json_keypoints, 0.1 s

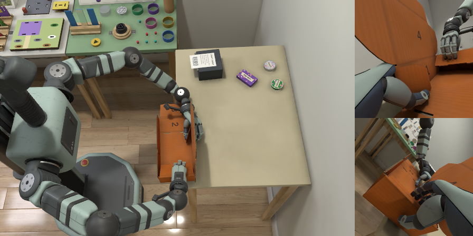R 510 -104 850, 2 25 -97, 4 97 25, 47, tips 13 13 105, 18 71 105, 3 74 105, -11 70 102. L 564 68 817, -14 -81 -57, -69 49 -53, 27, tips 20 -22 103, 17 -62 105, 4 -62 105, -10 -56 102. Base. Camera 576 -541 2155, -5 47 -88, 100 -1 -5
{"right": {"points": [507.0, -133.9, 966.1, 508.2, -136.3, 841.6, 511.0, -71.8, 858.2], "thumb": [12.8, 13.1, 104.6], "index": [17.7, 70.9, 105.1], "middle": [3.5, 73.9, 105.3], "ring": [-10.6, 69.7, 102.3]}, "left": {"points": [580.5, 165.0, 884.7, 547.3, 79.3, 804.0, 579.9, 56.0, 829.1], "thumb": [20.4, -22.1, 103.2], "index": [16.9, -62.3, 105.3], "middle": [3.5, -61.7, 105.2], "ring": [-10.2, -56.1, 101.9]}, "base": [0.0, 0.0, 0.000]}

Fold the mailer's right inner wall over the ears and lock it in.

{"right": {"points": [507.9, -119.8, 959.8, 508.8, -134.9, 837.3, 508.8, -77.5, 843.9], "thumb": [12.7, 17.7, 103.6], "index": [17.7, 64.8, 105.1], "middle": [3.4, 70.5, 105.2], "ring": [-11.0, 69.6, 102.4]}, "left": {"points": [579.6, 164.9, 879.4, 543.8, 81.5, 796.3, 581.1, 54.5, 825.0], "thumb": [12.3, -14.0, 104.3], "index": [17.4, -60.5, 105.2], "middle": [3.6, -61.7, 105.1], "ring": [-10.3, -56.0, 101.9]}}
